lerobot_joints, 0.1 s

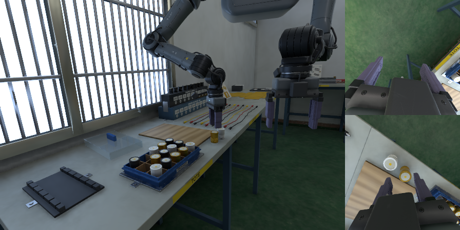R joints 14 46 -72 110 -54 -56 11, 192 -182 84, 0 1 -100, 91 42 0, 54. L joints 12 -6 -25 81 -5 -95 30, 463 33 170, 0 0 -100, 0 -100 0, 94. Torso joints 677. Base. Camera 1025 -135 332, -93 -27 -24, -27 96 -6
{"right_j1.pos": 14.2, "right_j2.pos": 45.9, "right_j3.pos": -72.2, "right_j4.pos": 110.1, "right_j5.pos": -53.8, "right_j6.pos": -56.5, "right_j7.pos": 10.6, "right_grip.pos": 58, "left_j1.pos": 12.3, "left_j2.pos": -6.3, "left_j3.pos": -24.9, "left_j4.pos": 81.3, "left_j5.pos": -4.8, "left_j6.pos": -95.1, "left_j7.pos": 30.4, "left_grip.pos": 100, "t1.pos": 677.0, "forward.pos": 0.0, "left.pos": 0.0, "turn_left.pos": 0.0}

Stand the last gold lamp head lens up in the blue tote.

{"right_j1.pos": 14.3, "right_j2.pos": 45.9, "right_j3.pos": -72.3, "right_j4.pos": 109.5, "right_j5.pos": -53.3, "right_j6.pos": -56.1, "right_j7.pos": 9.9, "right_grip.pos": 58, "left_j1.pos": 12.3, "left_j2.pos": -6.3, "left_j3.pos": -24.9, "left_j4.pos": 81.3, "left_j5.pos": -4.8, "left_j6.pos": -95.1, "left_j7.pos": 30.4, "left_grip.pos": 100, "t1.pos": 676.9, "forward.pos": 0.0, "left.pos": 0.0, "turn_left.pos": 0.0}
